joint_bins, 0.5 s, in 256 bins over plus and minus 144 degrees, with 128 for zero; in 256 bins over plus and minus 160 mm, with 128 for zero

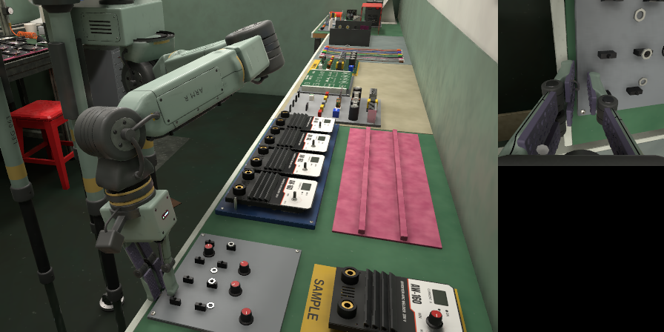R joints 20 109 98 95 83 85 -23, 480 -497 822, 20 -1 -98, 98 -2 20, 13. Torso joints 577. Base. Camera 735 -927 1264, -24 86 -45, 96 26 0

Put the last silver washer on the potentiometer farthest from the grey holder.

128 128 128 128 128 128 128 28 128 128 128 128
